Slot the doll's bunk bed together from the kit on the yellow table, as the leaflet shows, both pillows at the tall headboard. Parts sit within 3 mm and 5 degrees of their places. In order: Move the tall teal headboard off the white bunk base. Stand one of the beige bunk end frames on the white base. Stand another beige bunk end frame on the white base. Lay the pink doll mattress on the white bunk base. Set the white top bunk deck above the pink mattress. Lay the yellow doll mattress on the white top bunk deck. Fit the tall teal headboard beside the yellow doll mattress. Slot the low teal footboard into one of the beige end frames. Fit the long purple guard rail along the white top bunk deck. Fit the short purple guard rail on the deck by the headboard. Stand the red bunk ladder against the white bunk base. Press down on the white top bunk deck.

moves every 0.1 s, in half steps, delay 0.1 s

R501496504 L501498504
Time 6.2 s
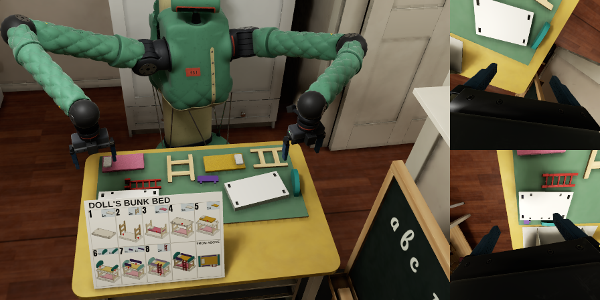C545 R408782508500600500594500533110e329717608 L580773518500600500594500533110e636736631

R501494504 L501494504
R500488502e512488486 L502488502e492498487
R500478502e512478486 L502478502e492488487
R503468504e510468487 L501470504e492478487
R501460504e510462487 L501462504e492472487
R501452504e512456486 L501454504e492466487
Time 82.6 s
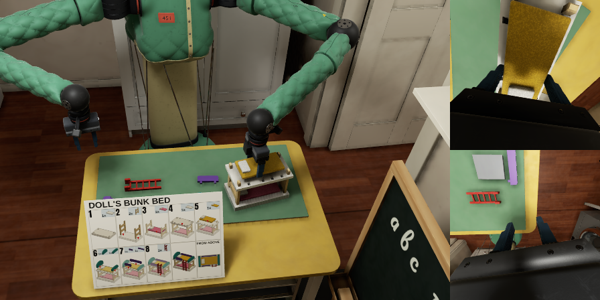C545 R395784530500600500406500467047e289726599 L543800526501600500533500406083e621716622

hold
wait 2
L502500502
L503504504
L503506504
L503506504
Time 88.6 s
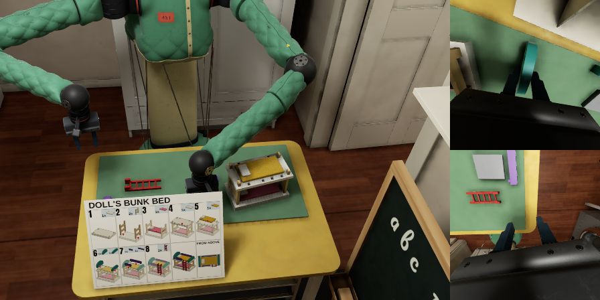C545 R395784530500600500406500467047e290726599 L497829505500600500403500477018e582735591

hold
hold
hold
L502474502
L504446503
L517416510
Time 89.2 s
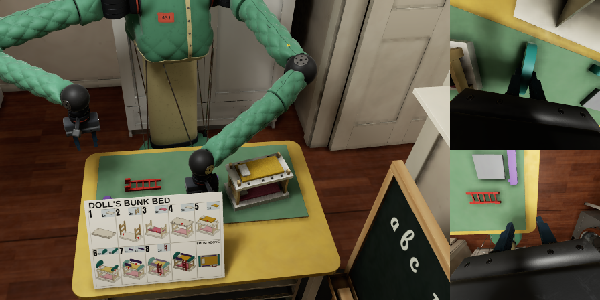C545 R395784530500600500406500467047e290726599 L497826504500600500403500477018e582735591

L531402520500498502500
L550392530500494502500e546446524
L565392534500492500500
L572398539502492500500
L576408542502492500500
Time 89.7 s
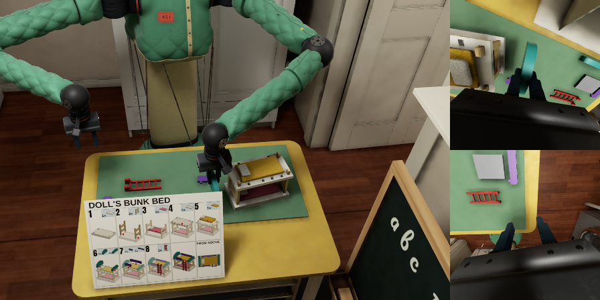C545 R395784530500600500406500467047e290725599 L510797512500600500404499473018e599718601

L578424542502492500500
L572446539500492500500
L550484528
L526514515
L507518505
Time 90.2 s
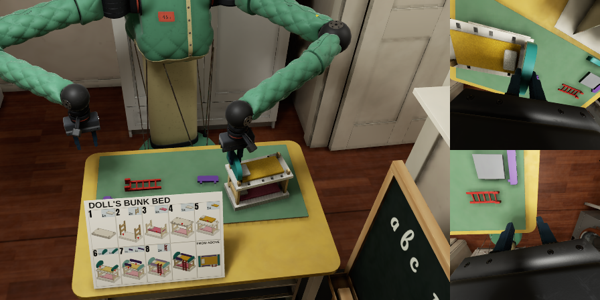C545 R395784530500600500406500467047e289725599 L525787519499600500405499468018e611712611

hold
hold
L503496506
hold
hold
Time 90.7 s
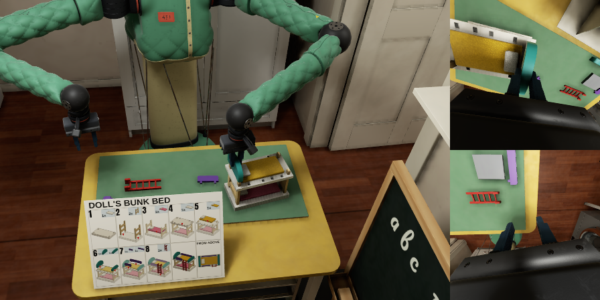C545 R395784530500600500406500467047e289725599 L525789520500600500405500468018e611714612

hold
hold
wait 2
L500498502
L502502502500498500500
L500504502
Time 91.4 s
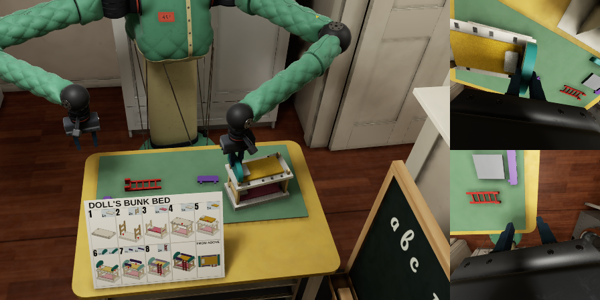C545 R395784530500600500406500467047e289725599 L525789519500600500405500468018e611714612

L500506502
L500506502
L500508502
L501508504
L503508504
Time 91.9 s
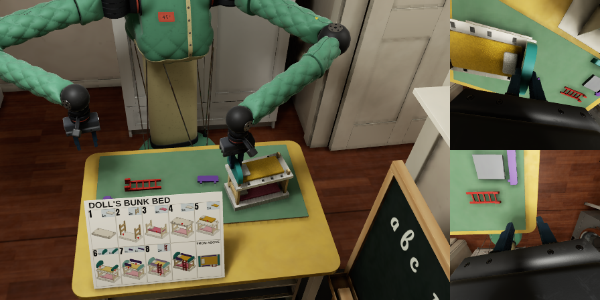C545 R395784530500600500406500467047e289725599 L525792519500600500406500467018e611715611

L503506504500500502500
L500508502
L500508502500500500500e486506488
L500508502
L502506502
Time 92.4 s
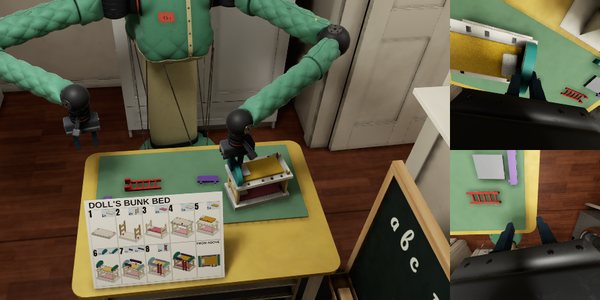C545 R395784530500600500406500467047e289726599 L525795519499600500406499467018e611716611

L503506504
L503506504
hold
hold
L500500502500500500513
hold
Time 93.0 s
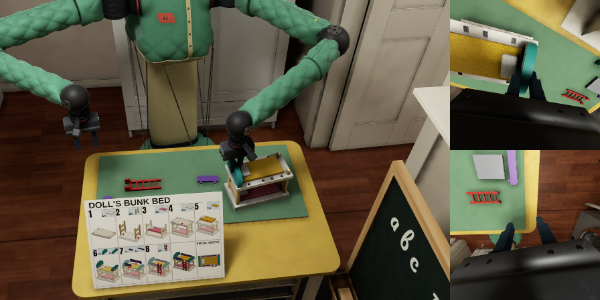C545 R395784530500600500406500467047e289726599 L525797519499600500406500467018e611717611

hold
hold
hold
hold
hold
R511504494500498500503 L503474504
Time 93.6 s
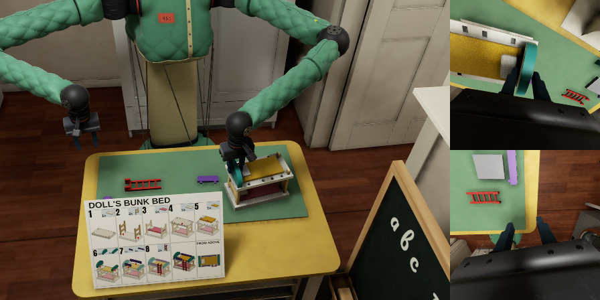C545 R395784530500600500406500467047e289726599 L525797519500600500406500467031e610717611

R526512482500494500500 L503448504
R540518468500488500500 L511424511
R549522459500480500500 L525420525
R560526452500468500500 L553436550
R568528447498458500500 L576460573e559484567
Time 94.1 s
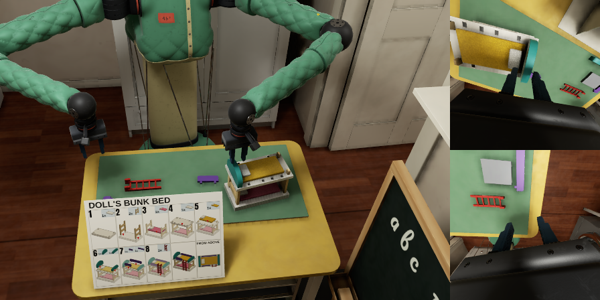C545 R403789523500600501409500458050e296729591 L528784522500600500406500467031e614711614

R571528444498452500500 L590482585e565496578
R571530444498448500500 L592494589e564500584
R567532445500448500500 L592504589
R563530445500446498500 L590504585
R560530450498446498500 L590506585
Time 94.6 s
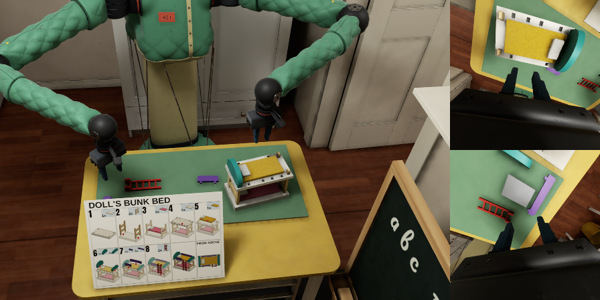C545 R421797508500600501436500424050e313734574 L550779542499600500406499467031e632708638

R560530450498446500500 L590506587e550510600
R558530452498448500500 L588508585e541512595
R556534454498450498500 L588508585e537514600
R553540457498450498500 L588510583e531516599
R549546459498452500500 L588508583e525514600
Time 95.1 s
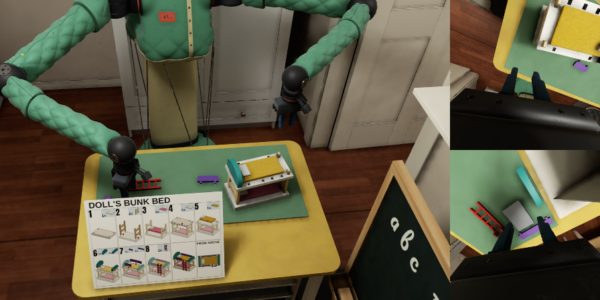C545 R437807494500600501480501402050e331739563 L574782565499600500406499467031e646711669

R536546467498462500500e563520472 L578506574e518510592
R525548477500472500500 L567504566
R511536489500486498500 L547500550
R502530498 L531498534
R496514499498498500500 L514496516
